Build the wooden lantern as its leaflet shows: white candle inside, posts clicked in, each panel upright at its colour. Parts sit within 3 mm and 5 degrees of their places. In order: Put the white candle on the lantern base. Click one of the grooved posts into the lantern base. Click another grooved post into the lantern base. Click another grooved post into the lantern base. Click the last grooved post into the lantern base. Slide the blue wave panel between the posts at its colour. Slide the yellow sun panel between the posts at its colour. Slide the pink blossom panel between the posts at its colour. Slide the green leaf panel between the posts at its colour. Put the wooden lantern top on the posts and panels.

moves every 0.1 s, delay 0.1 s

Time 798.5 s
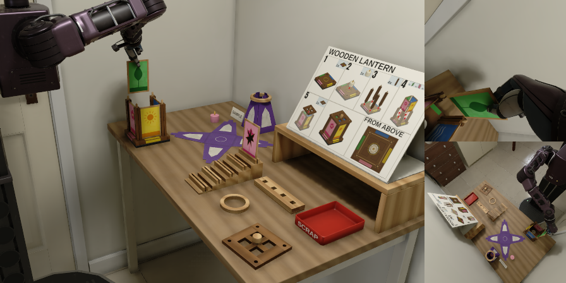C525 R432608646531592523451494587000t513533605i521544606m506544605r492533551l483532546e456542560

R500502501500502497500e502509501
R499503500e503510500
R499504500e503509499
R499505500e503510499
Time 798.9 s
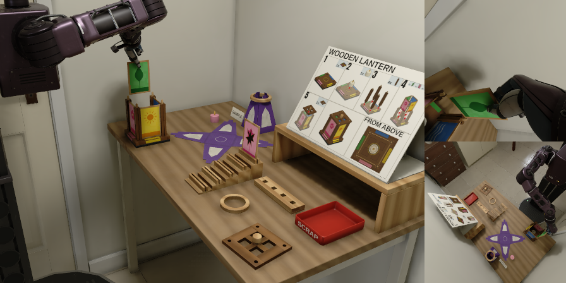C525 R432609646533591523453495588000t513533605i521544606m506544605r492533551l483532546e457546560

R499505500e503511499
R499505500
R499505500
R499505500
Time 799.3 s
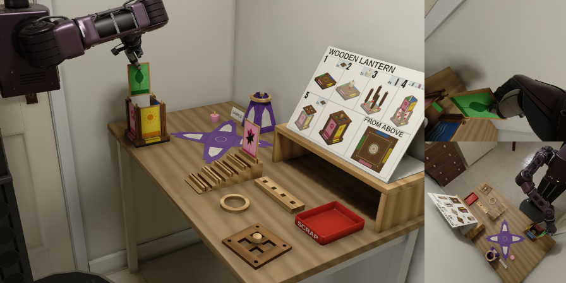C525 R433611646533591523453495588000t513533605i521544606m506544605r492533551l483532546e458549560

R498505500
R499505500
R499505500
R499505500e502508499
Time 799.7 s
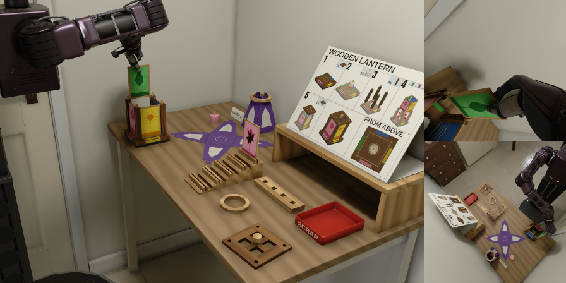C525 R433613646533591523452495588000t513533605i521544606m506544605r492533551l483532546e458551560

R498504499e502508499
R499502499e502505498
hold
hold
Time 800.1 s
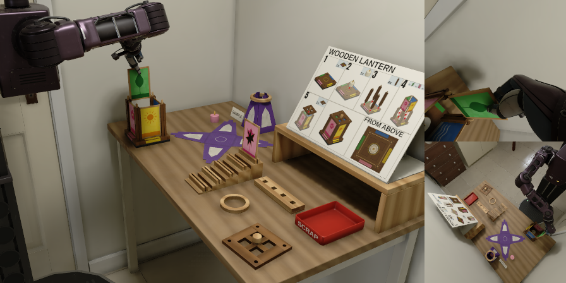C525 R432615646533591523452495588000t513533605i521544606m506544605r492533551l483532546e459553560

hold
R499506500
R499514500
R499522500
R499527500e501525502
